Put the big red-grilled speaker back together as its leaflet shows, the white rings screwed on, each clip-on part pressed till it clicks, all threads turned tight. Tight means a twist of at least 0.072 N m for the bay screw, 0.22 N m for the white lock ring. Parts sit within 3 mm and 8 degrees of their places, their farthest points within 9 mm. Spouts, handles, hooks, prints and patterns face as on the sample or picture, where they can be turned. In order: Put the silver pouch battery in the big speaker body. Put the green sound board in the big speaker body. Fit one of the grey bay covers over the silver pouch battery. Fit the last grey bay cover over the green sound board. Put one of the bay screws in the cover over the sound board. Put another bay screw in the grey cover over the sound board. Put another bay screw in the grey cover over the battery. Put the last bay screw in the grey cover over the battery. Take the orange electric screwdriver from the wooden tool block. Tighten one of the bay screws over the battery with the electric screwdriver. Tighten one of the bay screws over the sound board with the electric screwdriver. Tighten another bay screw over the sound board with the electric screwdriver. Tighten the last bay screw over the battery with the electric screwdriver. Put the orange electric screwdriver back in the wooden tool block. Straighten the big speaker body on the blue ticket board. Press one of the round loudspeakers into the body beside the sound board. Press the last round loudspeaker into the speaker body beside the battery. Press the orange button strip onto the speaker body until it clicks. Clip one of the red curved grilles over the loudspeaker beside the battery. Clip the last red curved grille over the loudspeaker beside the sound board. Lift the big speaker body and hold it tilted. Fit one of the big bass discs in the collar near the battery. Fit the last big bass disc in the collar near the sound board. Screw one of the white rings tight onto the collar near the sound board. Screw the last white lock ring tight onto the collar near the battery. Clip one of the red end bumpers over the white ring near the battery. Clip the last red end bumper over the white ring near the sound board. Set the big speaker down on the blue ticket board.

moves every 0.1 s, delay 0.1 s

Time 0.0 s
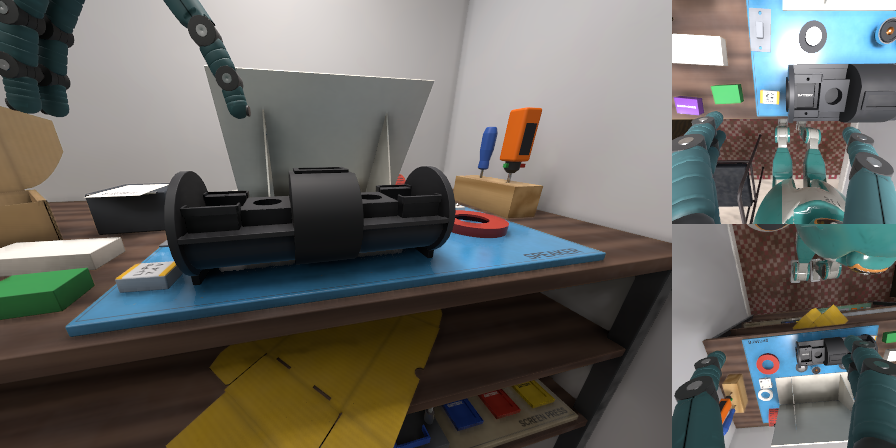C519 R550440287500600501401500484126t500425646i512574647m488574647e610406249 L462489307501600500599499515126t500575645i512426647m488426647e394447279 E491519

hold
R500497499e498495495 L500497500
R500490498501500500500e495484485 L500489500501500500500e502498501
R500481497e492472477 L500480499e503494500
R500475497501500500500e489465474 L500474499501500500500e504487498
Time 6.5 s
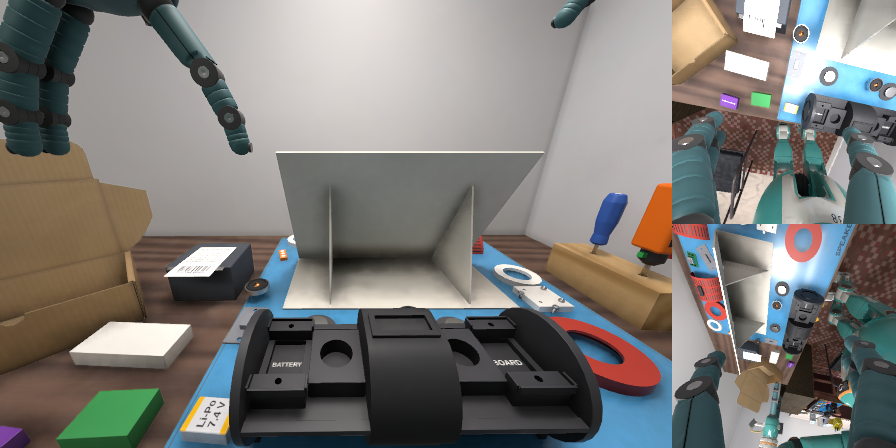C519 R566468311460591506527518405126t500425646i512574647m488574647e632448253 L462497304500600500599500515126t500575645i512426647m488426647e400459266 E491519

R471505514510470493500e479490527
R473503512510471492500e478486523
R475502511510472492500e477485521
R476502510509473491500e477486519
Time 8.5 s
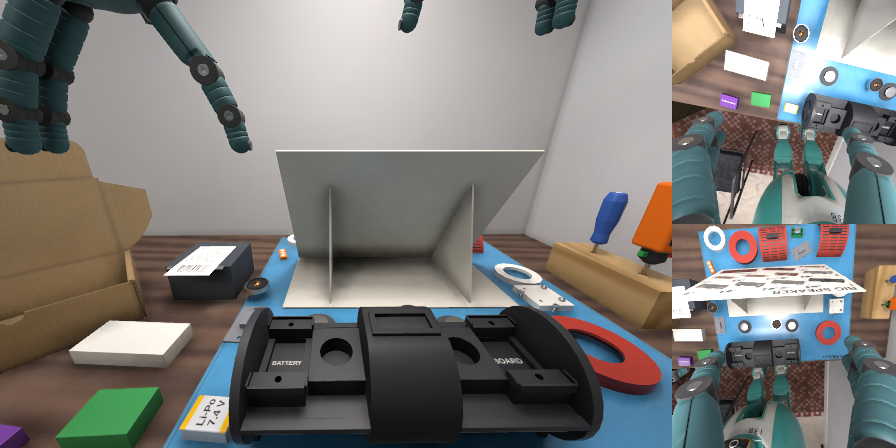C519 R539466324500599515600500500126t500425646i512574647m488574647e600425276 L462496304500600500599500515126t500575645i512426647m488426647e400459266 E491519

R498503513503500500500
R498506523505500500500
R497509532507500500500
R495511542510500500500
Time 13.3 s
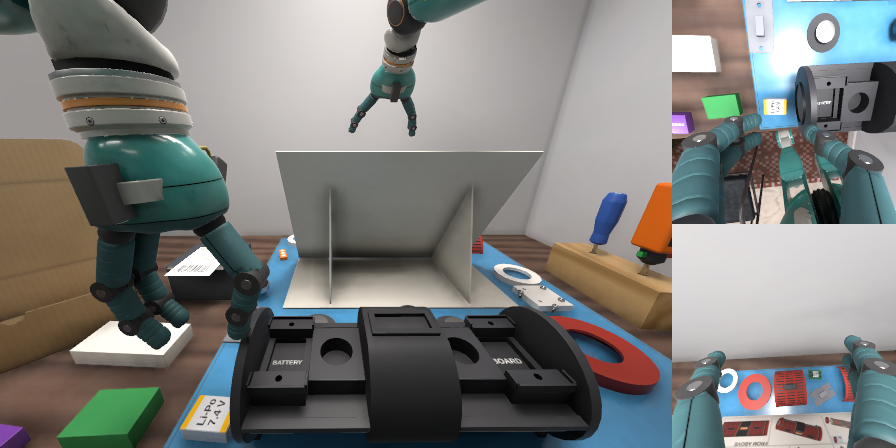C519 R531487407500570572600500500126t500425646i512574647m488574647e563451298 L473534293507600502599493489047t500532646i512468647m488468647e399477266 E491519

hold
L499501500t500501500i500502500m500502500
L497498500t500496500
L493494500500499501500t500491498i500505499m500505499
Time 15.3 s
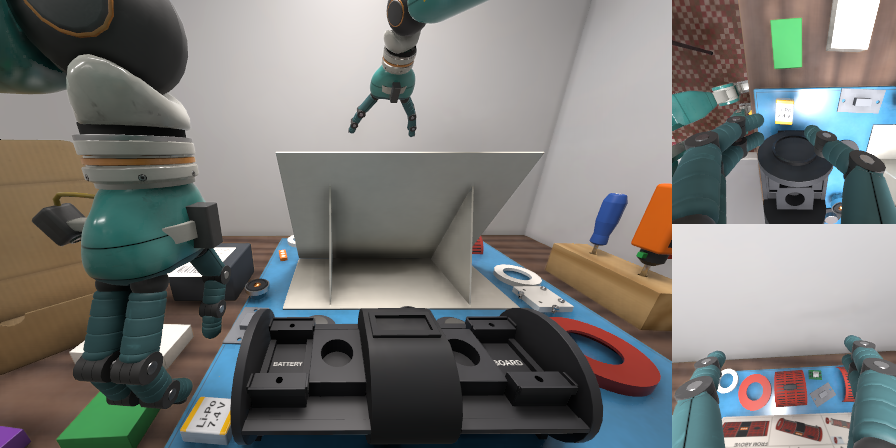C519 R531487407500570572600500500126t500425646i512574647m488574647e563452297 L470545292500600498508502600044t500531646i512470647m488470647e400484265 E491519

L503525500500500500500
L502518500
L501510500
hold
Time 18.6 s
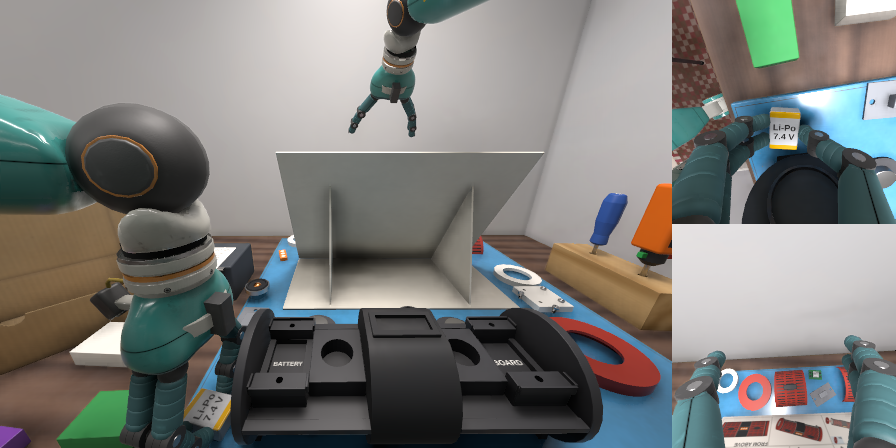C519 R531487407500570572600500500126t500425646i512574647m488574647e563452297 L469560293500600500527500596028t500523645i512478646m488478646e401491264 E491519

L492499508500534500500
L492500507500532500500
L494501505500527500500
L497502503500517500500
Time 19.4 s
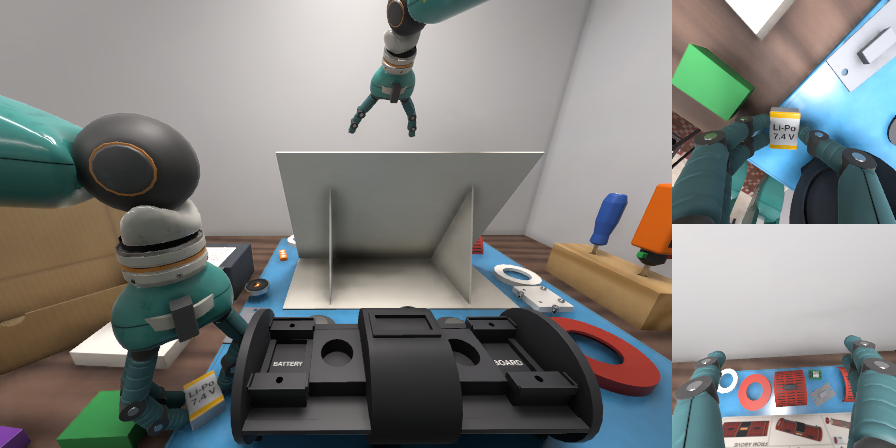C519 R531487407500570572600500500126t500425646i512574647m488574647e563452297 L465561297500600500577500564028t500523645i512478646m488478646e400488264 E491519

hold
Lt500496499i500503499m500503499
Lt500501500i500501500m500501500
Lt500501500i500498500m500498500
Lt500503500i500497500m500497500
Lt500503500i500496500m500496500
Lt500508500i500492500m500492500
Lt500512500i500488500m500488500
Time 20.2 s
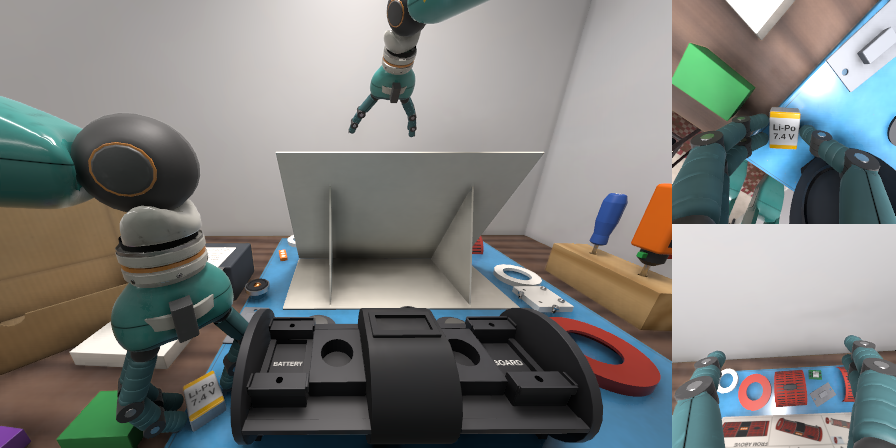C519 R531487407500570572600500500126t500425646i512574647m488574647e563452297 L465561297500600500577500564035t500527646i512475646m488474647e400488264 E491519

hold
hold
hold
hold
hold
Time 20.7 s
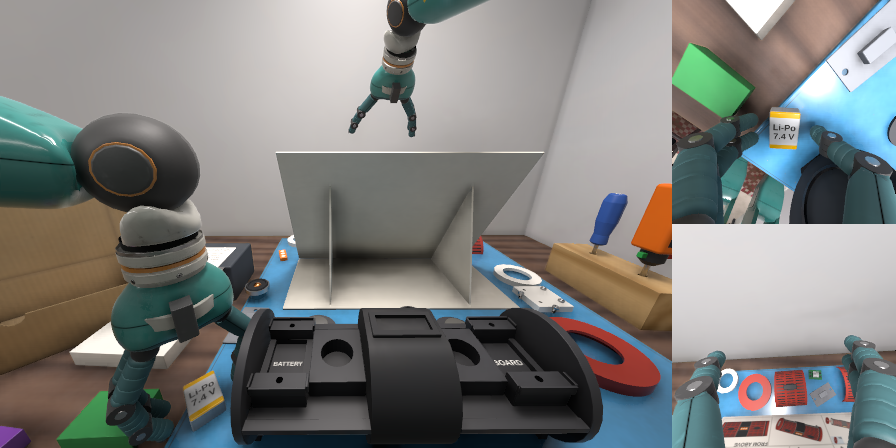C519 R531487407500570572600500500126t500425646i512574647m488574647e563452297 L465561297500600500577500564057t500538646i512464646m488464646e400488264 E491519

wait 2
L500498500
L500493500
L499488500500504500500e498489501
L498486500500512500500
L497488500500521500500
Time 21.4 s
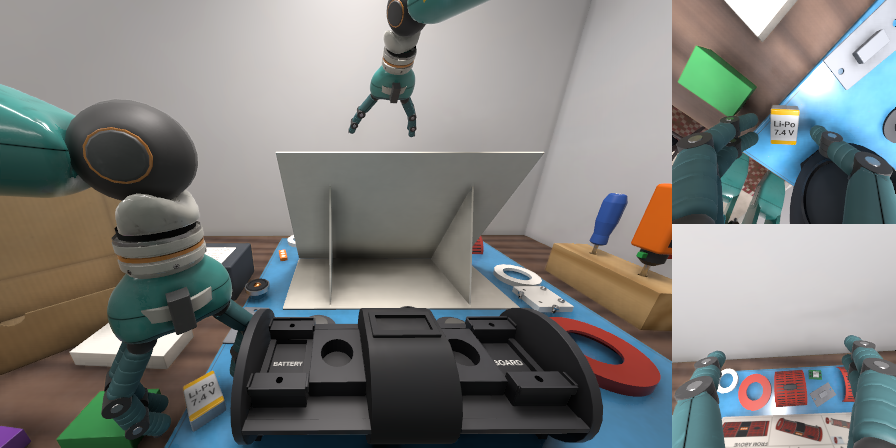C519 R531487407500570572600500500126t500425646i512574647m488574647e563452297 L465557297500600500580500560057t500538646i512464646m488464646e399484264 E491519

L496493500500530500500
L496496500500535500500
L496498500500536500500
L497499500500536500500
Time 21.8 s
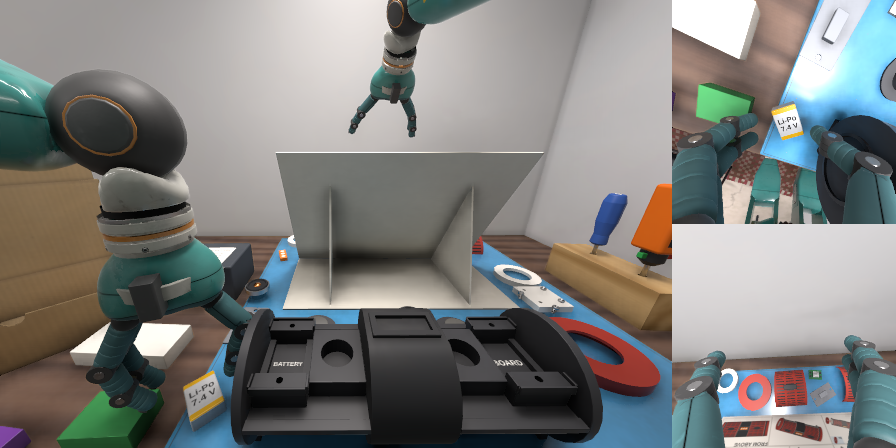C519 R531487407500570572600500500126t500425646i512574647m488574647e563452297 L464554297500600500598500518057t500538646i512464646m488464646e398481264 E491519

L500499500500536499500
L502499500500536499500
L503500500500536500500
L504500500500535500500
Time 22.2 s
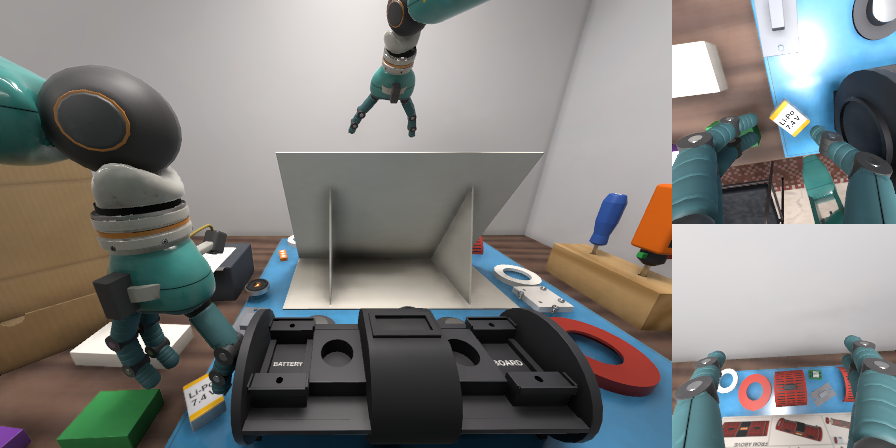C519 R531487407500570572600500500126t500425646i512574647m488574647e563452297 L464554297500600500593500464057t500538646i512464646m488464646e398480264 E491519

L504500500500533500500
L503500500500527500500
L502500500500518500500
L501500500500510500500
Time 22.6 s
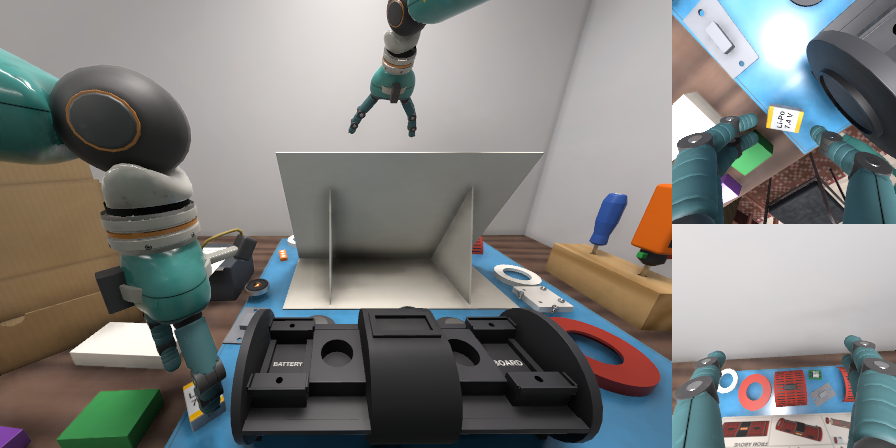C519 R531487407500570572600500500126t500425646i512574647m488574647e563452297 L465554297500600500568500427057t500538646i512464646m488464646e399479265 E491519

L501500500500504500500
hold
hold
hold
L500503500
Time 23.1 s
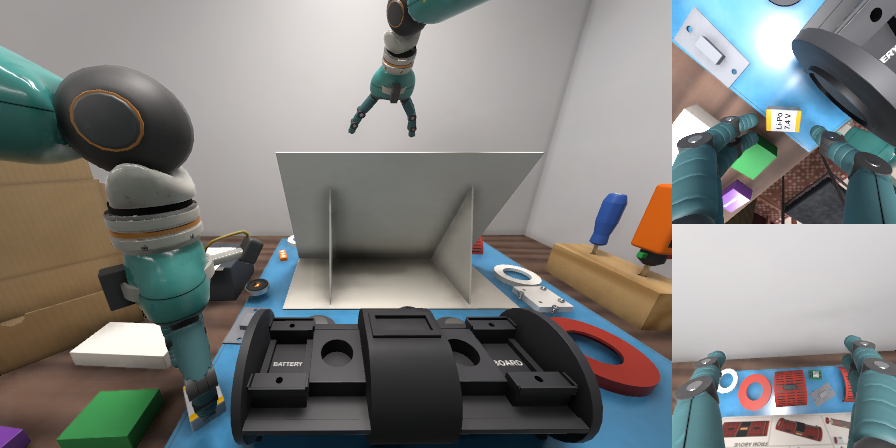C519 R531487407500570572600500500126t500425646i512574647m488574647e563452297 L465554297500600500564500423057t500538646i512464646m488464646e399479265 E491519

L500507501
L500510501
L500512500
L500511500
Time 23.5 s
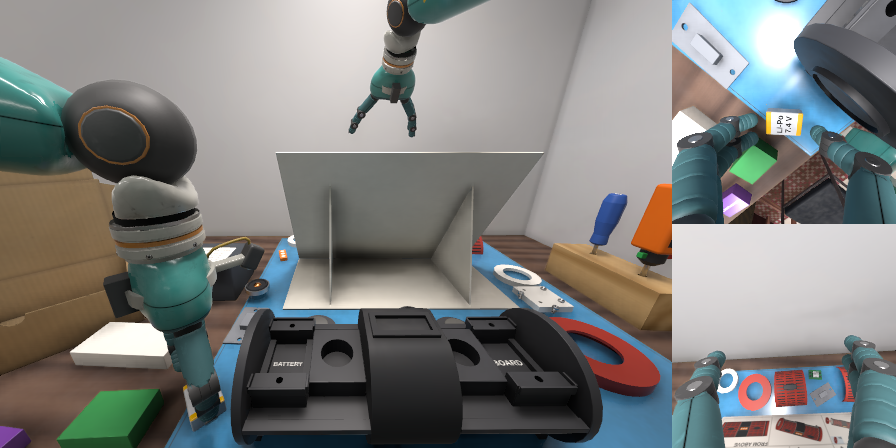C519 R531487407500570572600500500126t500425646i512574647m488574647e563452297 L465557297500600500564500423057t500538646i512464646m488464646e400482265 E491519

L500508500
hold
hold
hold
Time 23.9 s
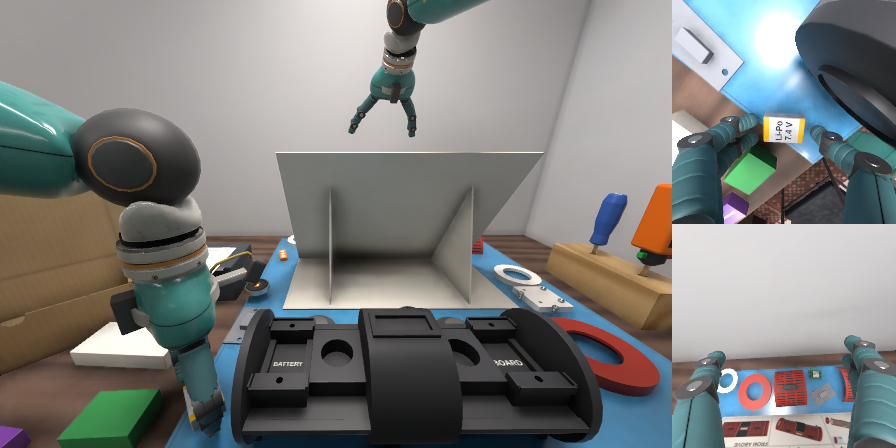C519 R531487407500570572600500500126t500425646i512574647m488574647e563452297 L465560297500600500564500423057t500538646i512464646m488464646e400483265 E491519

Lt500495500i500505500m500505500
hold
Lt500495500i500505500m500505500
Lt500495500i500505500m500505500
Lt500495500i500505500m500505500
Lt500495500i500505500m500505500
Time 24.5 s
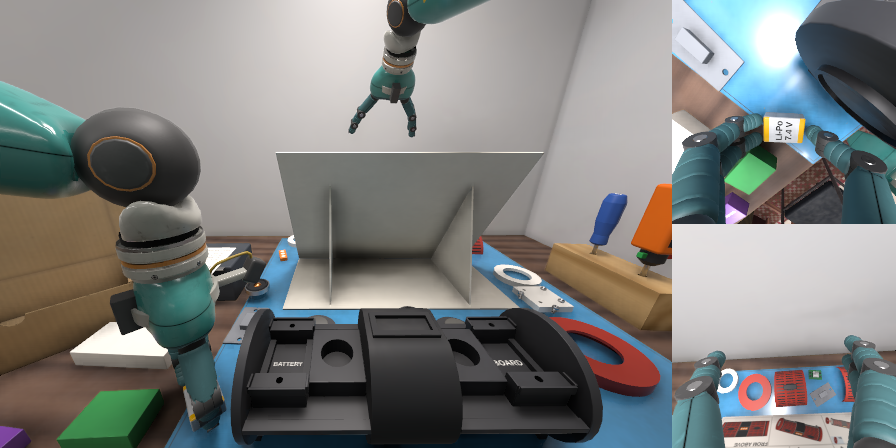C519 R531487407500570572600500500126t500425646i512574647m488574647e563452297 L465560297500600500564500423043t500531646i512471647m488471647e400483265 E491519

Lt500499500i500501500m500501500
Lt500495498i500502499m500503499
Lt500492498i500505499m500505499
Lt500490498i500507499m500506499
Lt500491498m500507499
hold
Li500507498
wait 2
L500496500
L500489500500501500500
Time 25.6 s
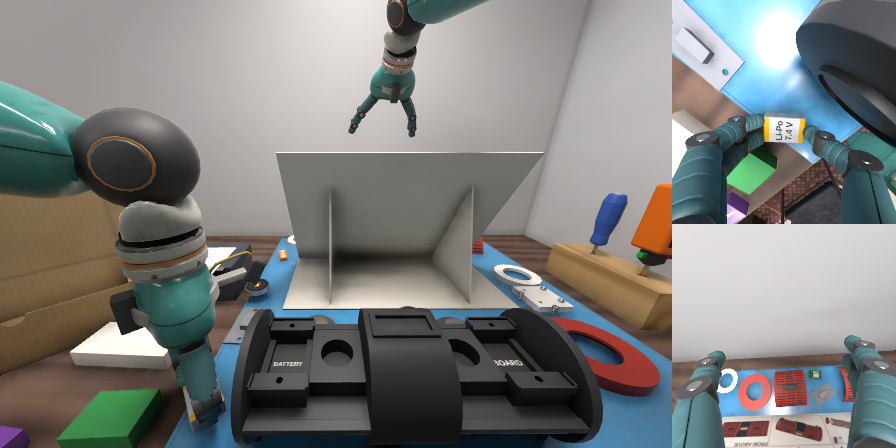C519 R531487407500570572600500500126t500425646i512574647m488574647e563452297 L465560297500600500564500423041t500530645i512471646m488471647e400483265 E491519

L500478501501502500500
L502469500500504500500e498479501
L505460500500511500500e500474502
L507453500500517500500e502472503
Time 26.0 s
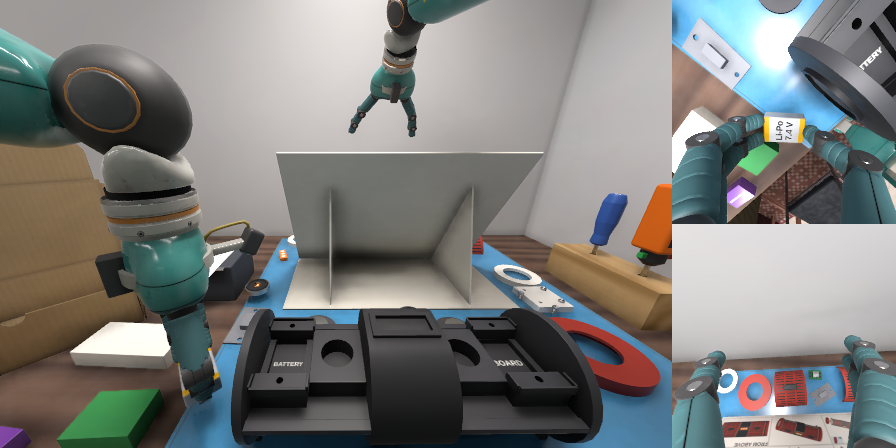C519 R531487407500570572600500500126t500425646i512574647m488574647e563452297 L466546298500600501557500418041t500530645i512471646m488471647e400474266 E491519

L511450499499521500500
L517452499499524500500
L530464498500525500500
L542480497500525500500
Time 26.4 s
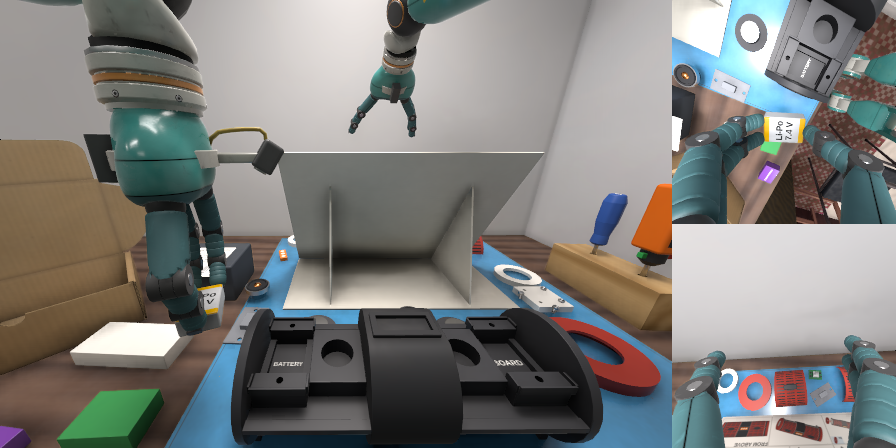C519 R531487407500570572600500500126t500425646i512574647m488574647e563452297 L475527297500600500525500403041t500530645i512471646m488471647e405464269 E491519

L545496498499522500500
L539509498499517500500
L522521499500509500500
L507527499
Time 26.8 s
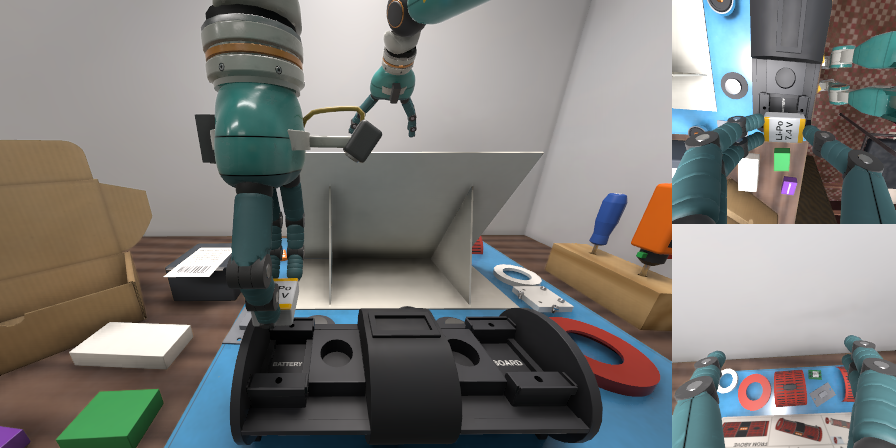C519 R531487407500570572600500500126t500425646i512574647m488574647e563452297 L490529296499600499500499400041t500530645i512471646m488471647e418467276 E491519

L500523499
L499514500
L500507500
hold
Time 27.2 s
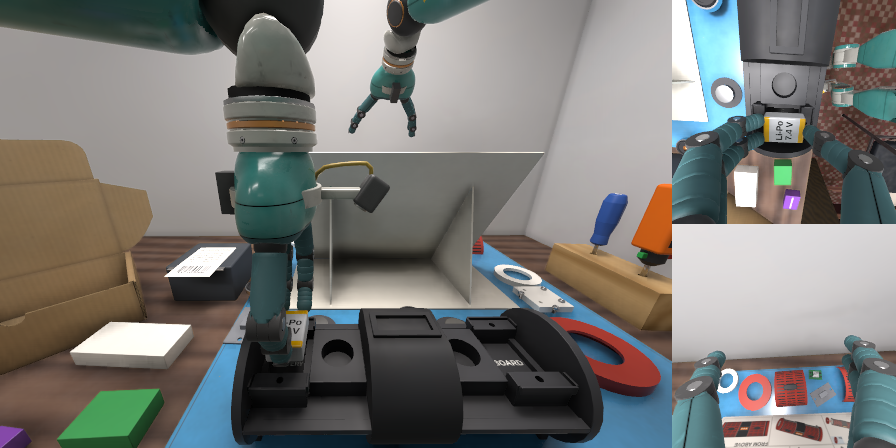C519 R531487407500570572600500500126t500425646i512574647m488574647e563452297 L491536296500600500500500400041t500530645i512471646m488471647e419470276 E491519

L500500500500501500500
hold
hold
L498502501
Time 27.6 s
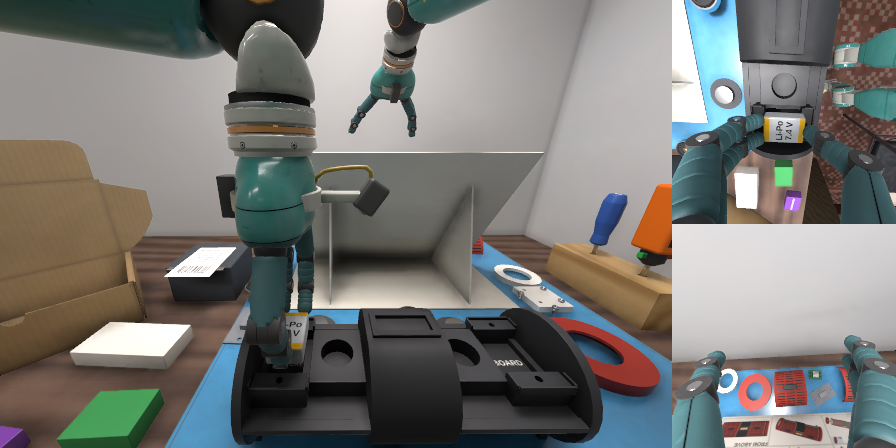C519 R531487407500570572600500500126t500425646i512574647m488574647e563452297 L491537296500600500499500400041t500530645i512471646m488471647e419471276 E491519

L497504502500499499500
L497506502
L498507501
L500506500
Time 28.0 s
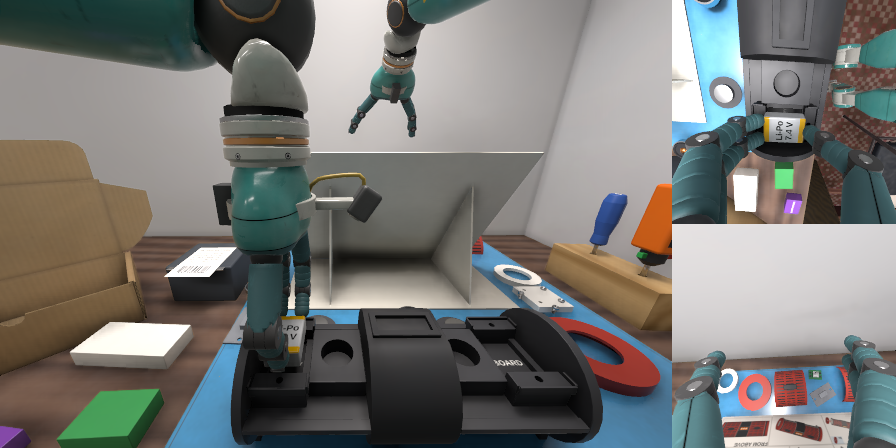C519 R531487407500570572600500500126t500425646i512574647m488574647e563452297 L489539296501600499500499400041t500530645i512471646m488471647e418472276 E491519

L501504500
L500502500
hold
hold
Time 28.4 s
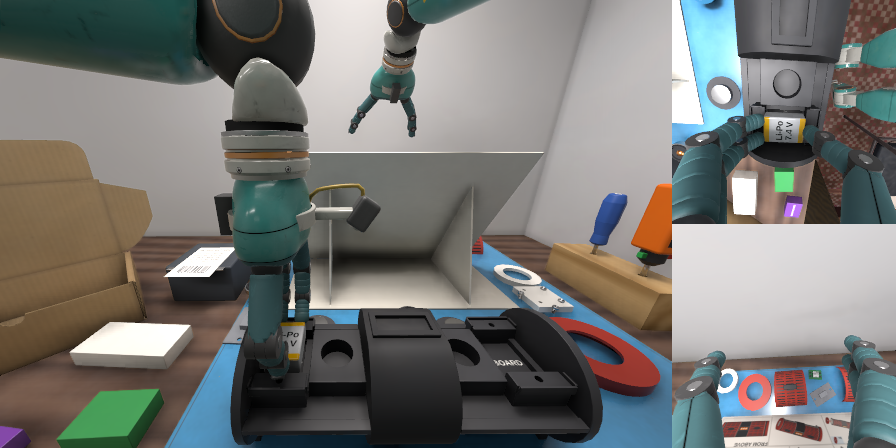C519 R531487407500570572600500500126t500425646i512574647m488574647e563452297 L490540296501600500500500400041t500530645i512471646m488471647e418473276 E491519

hold
Lt500496499i500503499m500504499
Lt500499500i500501500m500501500
L500500500t500501500i500499500m500498500
Lt500503500i500497500m500497500
Lt500504500i500496500m500496500
Lt500504500i500496500m500496500
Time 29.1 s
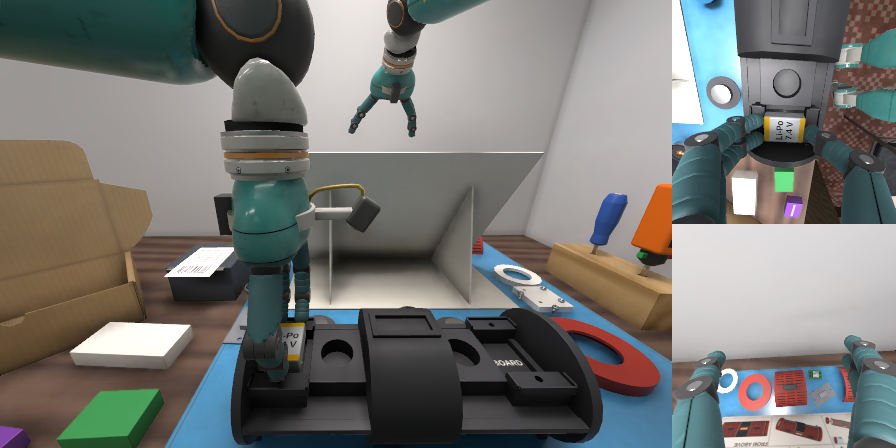C519 R531487407500570572600500500126t500425646i512574647m488574647e563452297 L490540296501600500500500400046t500532646i512469646m488469647e418473275 E491519

Lt500503500
hold
L500499500
L500496500i500499500
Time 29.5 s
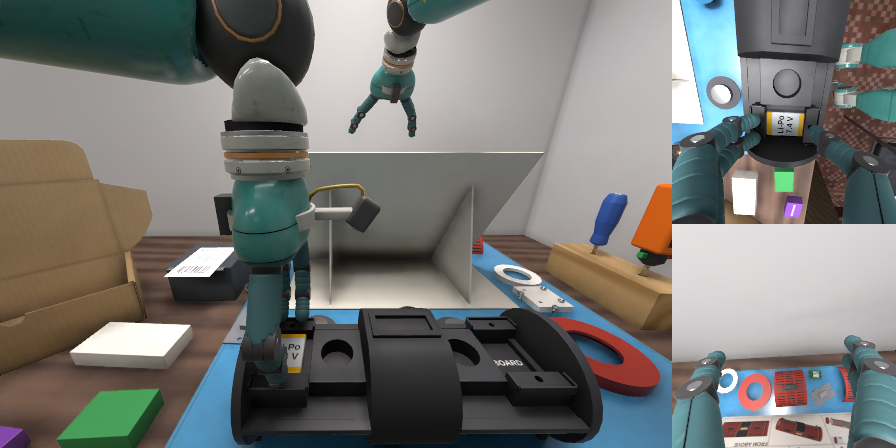C519 R531487407500570572600500500126t500425646i512574647m488574647e563452297 L490540296501600500500500400053t500536646i512466646m488466647e418473276 E491519

L500496500
L500498500
hold
hold
L500495500
